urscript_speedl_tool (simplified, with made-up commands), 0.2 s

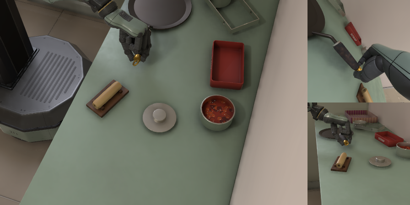R -52 1071 840, 8 88 -46, 94 -23 -27, 7, tips 20 39 148, 21 76 150, 8 54 76, -13 51 67. Camera 1122, 0 85 53, 100 0 0

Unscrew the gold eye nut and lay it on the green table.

speedl(in_tool([0.001, -0.003, 0.000, -0.85, -0.03, 0.39]), a=5)
rq_move(255)
set_thumb([0.000, 0.000, 0.000])
set_index([-0.001, -0.007, -0.003])
set_middle([0.000, 0.000, 0.000])
set_ring([0.000, 0.005, 0.000])
